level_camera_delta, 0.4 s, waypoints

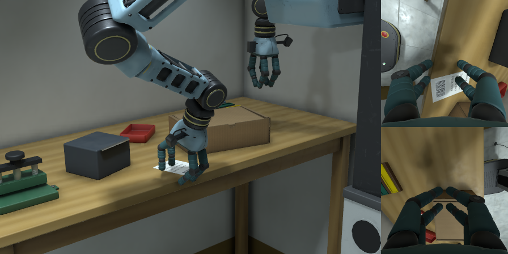R 206 323 1553, -1 100 3, 41 3 -91, 5, tips 19 -10 131, 19 11 131, -19 10 131, -19 -11 131. L -41 455 1193, -32 92 23, -75 -40 53, 44, tips 18 30 131, 19 -29 131, -19 -37 132, -19 29 131. Base. Camera 1274, -1 28 96, 100 2 0

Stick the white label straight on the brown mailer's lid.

R499501501500500500499t500500500i500500500m500500499r500500500 L498497504501500501501i500500500m500524495r500500500 B500500500
